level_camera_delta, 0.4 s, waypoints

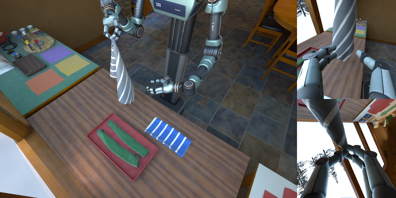R -182 401 720, 18 40 -90, 93 -35 3, 0, tips 0 -5 143, 12 6 145, -12 3 145. L 16 674 642, -91 25 33, 35 0 94, 49, tips 0 34 146, 12 -33 147, -12 -33 147. Base. Camera 1724, 0 78 62, 100 0 0

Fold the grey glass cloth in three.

R501494502507514468500t500515491i500488494m500489494 L500500500500500500501t500500500i500500500m500500500 B500500500
